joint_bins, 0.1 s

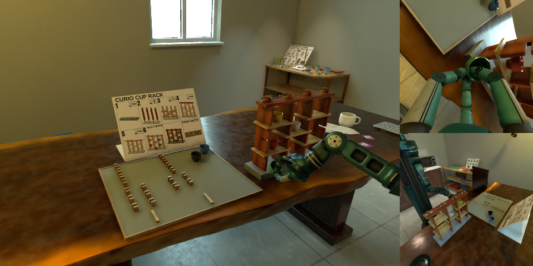R joints 13 8 95 30 -74 53, 584 -77 81, 71 -29 -65, -3 -92 38, 3, tips 0 -8 152, 10 6 152, -8 5 152. Torso joints 707. Base. Camera 271 772 605, 58 -71 -39, -77 -64 2

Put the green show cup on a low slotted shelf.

140 129 128 133 120 119 0 128 128 128 128 128 128 128 128 128 128 128 128 128
